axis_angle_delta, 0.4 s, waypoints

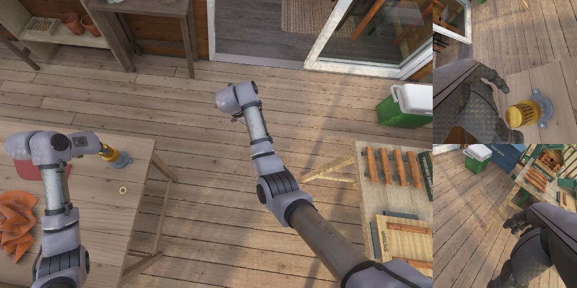R 578 -202 973, 10 6 -99, -25 -96 -8, 96, tips 15 -12 123, 26 105 124, 5 106 125, -16 106 122, -40 102 103. L 515 401 1039, 20 36 -91, -24 92 31, 41, tips 15 -8 124, 24 -85 126, 5 -43 73, -11 -40 65, -27 -38 58. Base. Camera 215 -9 1717, 36 -6 -93, -16 -99 0

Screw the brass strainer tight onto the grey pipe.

right position: 0.1 0.0 0.0; rotation: -0.40 -0.91 -0.13 0.1
left position: -0.6 -0.3 0.5; rotation: -0.03 -1.00 -0.05 2.0; gripper: 4.1; thumb: 0.0 0.0 0.0; index: 0.0 -0.1 0.0; middle: 0.0 0.0 0.2; ring: 0.0 0.0 0.1; little: 0.0 0.1 0.1
base: 0.0 0.0 0.0
